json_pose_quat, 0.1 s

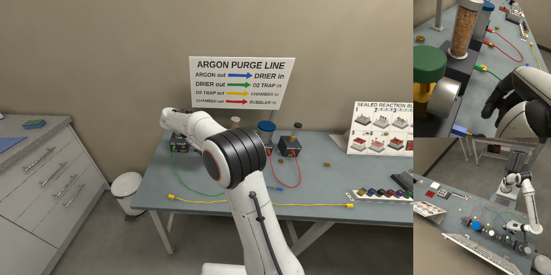R 642 197 907, 25 -3 -97, -14 -99 0, 14, tips 21 41 154, 25 92 157, 10 62 96, -14 58 83, -32 57 76. Base. Camera 28 163 1491, 79 4 -62, 6 -100 0
{"arm": {"position": [0.642, 0.197, 0.907], "rotation": [0.008, 0.990, -0.069, 0.125], "gripper": 0.014, "thumb": [0.021, 0.041, 0.154], "index": [0.025, 0.092, 0.157], "middle": [0.010, 0.062, 0.096], "ring": [-0.014, 0.058, 0.083], "little": [-0.032, 0.057, 0.076]}, "base": [0.000, 0.000, 0.000]}

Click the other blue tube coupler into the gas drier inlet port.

{"arm": {"position": [0.617, 0.177, 0.924], "rotation": [0.018, 0.982, -0.143, 0.124], "gripper": 0.025, "thumb": [0.023, 0.033, 0.155], "index": [0.024, 0.099, 0.157], "middle": [0.009, 0.061, 0.104], "ring": [-0.014, 0.058, 0.090], "little": [-0.031, 0.058, 0.080]}}
